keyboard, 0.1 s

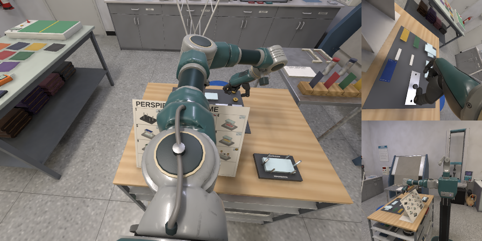R 265 491 563, 13 99 4, -92 10 37, 28, tips 16 17 107, 16 77 108, 7 43 75, -10 40 66, -22 39 60. Base. Head -86 50. Camera 643, 0 77 64, 100 0 0

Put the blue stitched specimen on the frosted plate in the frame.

> a1 f5 q4
